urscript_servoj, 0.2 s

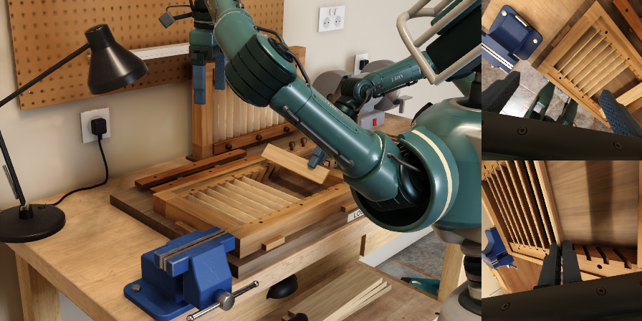R joints 113 37 -109 118 -68 40 -107, 394 10 122, 6 62 -78, 0 -78 -62, 5. L joints 152 46 -125 81 127 -109 59, 420 318 347, 0 0 -100, 50 -87 0, 110. Torso joints 353. Base. Camera -411 1038 621, 67 -65 -36, -69 -72 2
servoj([1.9692, 0.6443, -1.8947, 2.0513, -1.1833, 0.6990, -1.8667]) # right
rq_move(244) # right
servoj([2.6469, 0.7967, -2.1799, 1.4215, 2.2178, -1.9094, 1.0300]) # left
rq_move(0) # left
set_torso([0.353])
set_base([0.000, 0.000, 0.0000])

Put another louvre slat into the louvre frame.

servoj([1.9445, 0.5728, -1.9312, 2.0270, -1.2360, 0.6125, -1.8186]) # right
rq_move(255) # right
servoj([2.6471, 0.7979, -2.1801, 1.4238, 2.2180, -1.9083, 1.0311]) # left
